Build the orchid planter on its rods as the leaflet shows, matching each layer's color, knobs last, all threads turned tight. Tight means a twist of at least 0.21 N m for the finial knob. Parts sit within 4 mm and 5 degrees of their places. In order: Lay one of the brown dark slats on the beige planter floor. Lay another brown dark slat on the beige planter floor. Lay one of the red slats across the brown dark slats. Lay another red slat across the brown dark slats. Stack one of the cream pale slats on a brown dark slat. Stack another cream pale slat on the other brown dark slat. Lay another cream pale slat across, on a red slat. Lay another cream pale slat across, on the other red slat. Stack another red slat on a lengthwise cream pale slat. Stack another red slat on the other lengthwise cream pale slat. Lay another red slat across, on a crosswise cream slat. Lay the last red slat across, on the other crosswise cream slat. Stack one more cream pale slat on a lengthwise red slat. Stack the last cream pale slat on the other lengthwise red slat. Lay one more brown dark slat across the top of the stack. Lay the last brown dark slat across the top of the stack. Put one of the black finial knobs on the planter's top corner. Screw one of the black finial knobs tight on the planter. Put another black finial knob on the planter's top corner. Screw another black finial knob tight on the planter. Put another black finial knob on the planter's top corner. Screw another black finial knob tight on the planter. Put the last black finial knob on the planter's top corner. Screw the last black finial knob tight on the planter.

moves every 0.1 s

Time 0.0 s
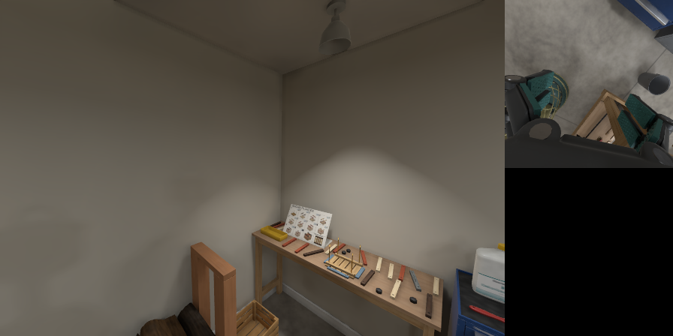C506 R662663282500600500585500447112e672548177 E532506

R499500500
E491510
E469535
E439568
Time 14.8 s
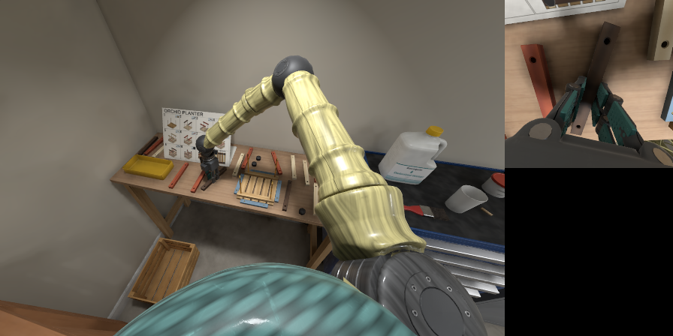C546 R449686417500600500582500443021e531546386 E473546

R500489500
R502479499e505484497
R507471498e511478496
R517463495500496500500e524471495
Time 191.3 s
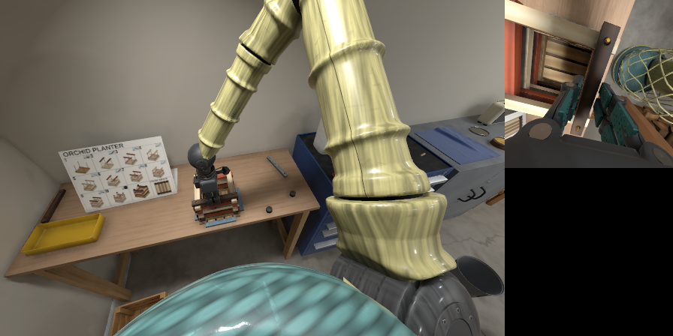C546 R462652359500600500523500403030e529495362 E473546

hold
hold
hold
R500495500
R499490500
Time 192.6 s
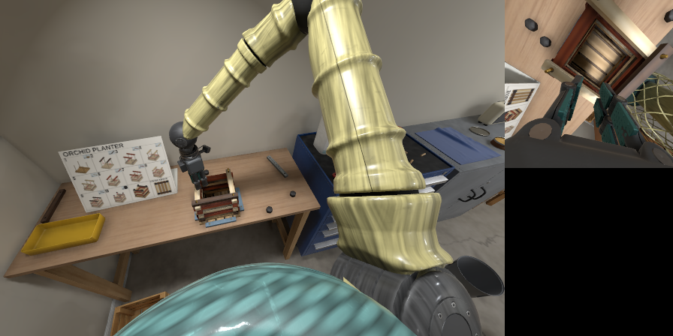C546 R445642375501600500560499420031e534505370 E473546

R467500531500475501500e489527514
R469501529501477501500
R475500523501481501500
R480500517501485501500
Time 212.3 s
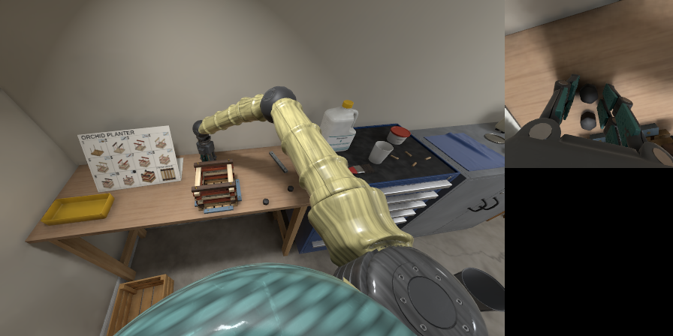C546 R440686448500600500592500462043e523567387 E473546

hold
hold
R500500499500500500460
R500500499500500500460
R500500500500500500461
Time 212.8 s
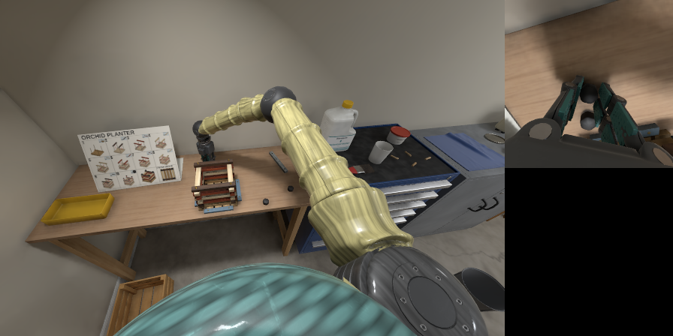C546 R440686447500600500592500462027e523567387 E473546

hold
R499497499
R499492499
R500483498501499500500e502485500
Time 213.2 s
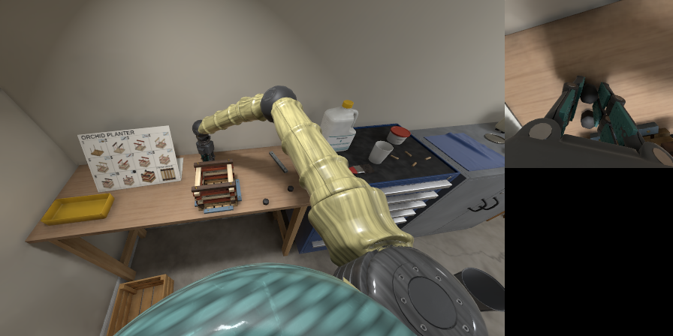C546 R439685447500600500592500462026e523567387 E473546

R500473496e505476499
R497462489500489500500
R494455477499473500500
R492451468499461499500
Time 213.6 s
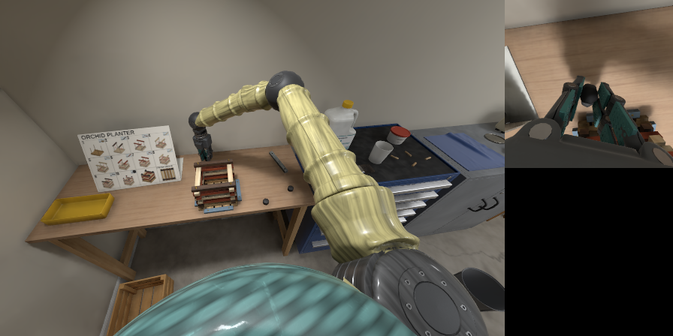C546 R438670442500600501598501480026e528555387 E473546

R491449464499456499500
R491449463499455500500e516468496
R491453461499457500500
R493464462499462499500
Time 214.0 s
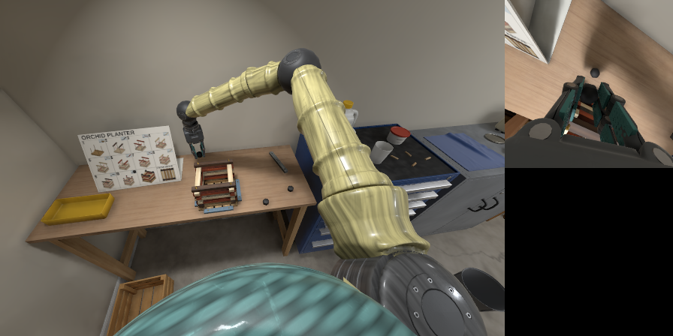C546 R434649427499600501590500544026e535541385 E473546

R495478464499468499500
R497489470499476500500
R498495479499485500500
R500499488500492500500
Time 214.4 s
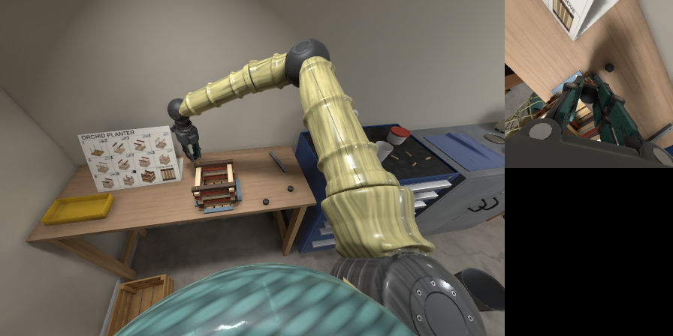C546 R433642414500600500568500573026e539537384 E473546

R500500496500496500500
hold
hold
hold
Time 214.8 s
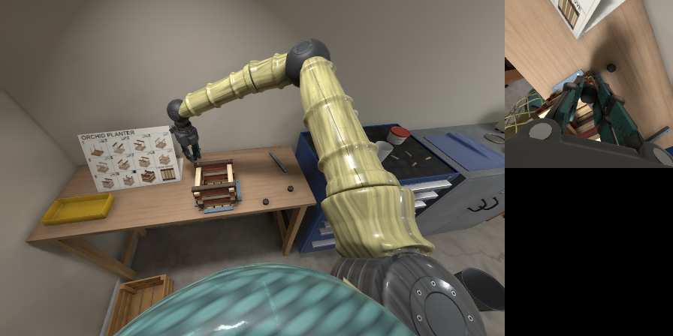C546 R433642413500600500566500575026e539537384 E473546

hold
R499500499
hold
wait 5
R501500499
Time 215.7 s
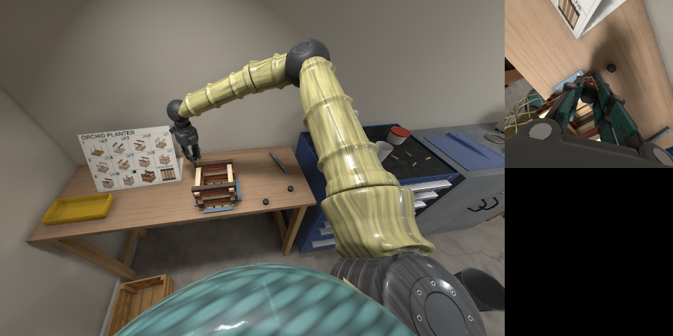C546 R433642413500600500566500575026e539537384 E473546

R503500498
R505500497
R505500496
R505501496
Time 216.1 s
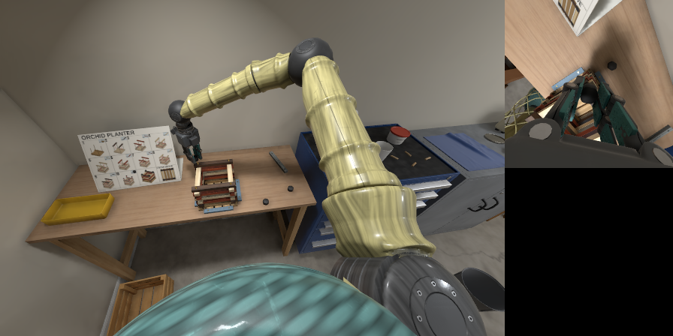C546 R434642412500600500566500575026e540536384 E473546

R504501497
R504501497
R504502497
R504503498
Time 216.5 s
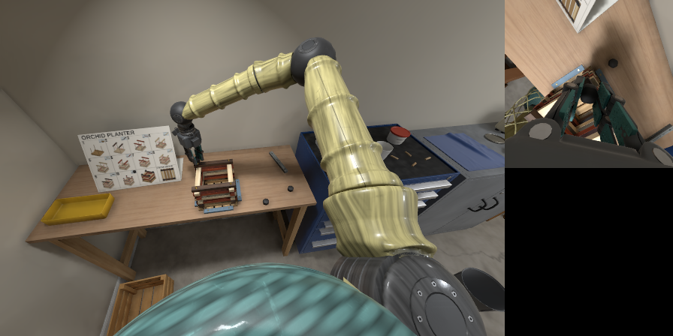C546 R436643411500600500566500575026e542536384 E473546

R502504499
R501506499
R500506499
R500505500
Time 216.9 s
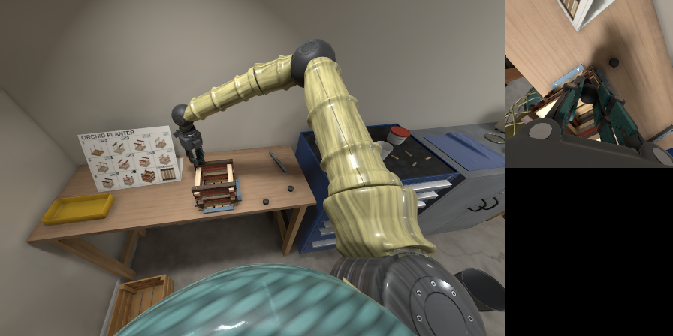C546 R437646410500600500566500575026e542537385 E473546

R500505500
R500504500
hold
hold
R500503500500522500500
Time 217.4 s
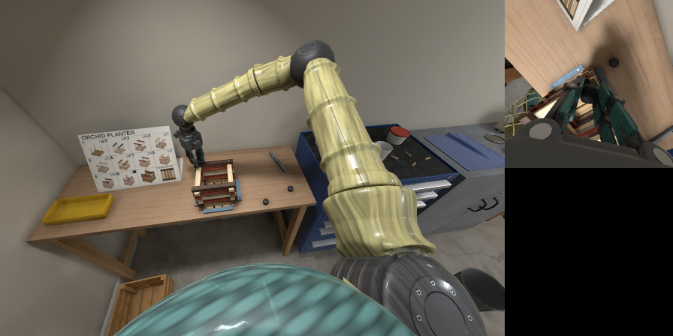C546 R437646411500600500566500575026e542538385 E473546

R500502500500543500500e492488496
R500502500500553500500
R500501500500554500500
R500501500500554500500
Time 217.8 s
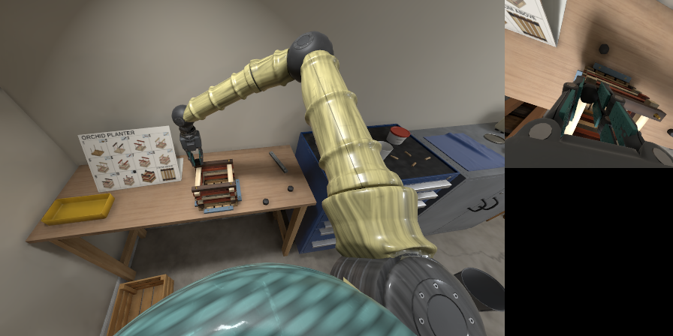C546 R437646411500600500599500514026e539532383 E473546

R500501500500554500500e488484493
R500501500500555500500
R500501500500555500500
R501501500500554500500e485482491
